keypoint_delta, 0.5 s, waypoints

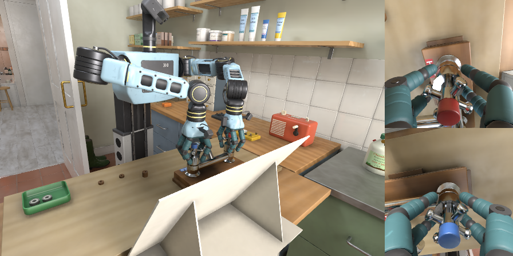R 20 335 641, -1 100 0, -88 -1 -48, 30, tips 19 -24 131, 19 23 131, -19 23 131, -19 -24 131. L 161 339 752, 0 100 0, 48 0 -88, 34, tips 18 25 131, 19 -25 130, -19 -25 131, -19 25 131. Base. Camera 446, 2 34 94, 100 -5 0

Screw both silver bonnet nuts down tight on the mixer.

R500500501446500528556500469t500499500i500501500m500501500r500499500 L500500501522499557478499443t500500500i500500501m500500500r500500500 B500500500
